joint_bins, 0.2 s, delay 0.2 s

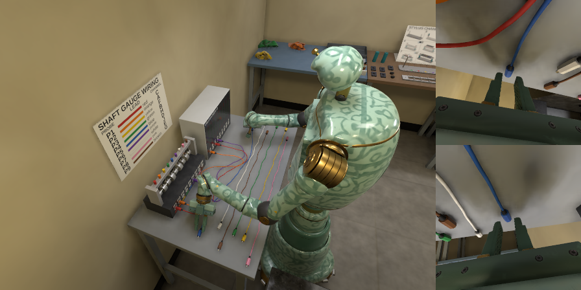R joints 18 24 -25 95 33 -127 139, 444 -376 33, 17 -62 -77, 97 25 1, 23. L joints 24 9 -10 80 24 -138 148, 444 381 34, -10 64 -76, -99 -13 2, 23. Torso joints 424. Base. Camera 121 799 1014, 32 -65 -68, -92 -40 -5

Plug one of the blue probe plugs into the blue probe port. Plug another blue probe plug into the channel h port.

129 129 125 123 126 134 127 53 128 128 126 123 125 134 127 53 128 128 128 128
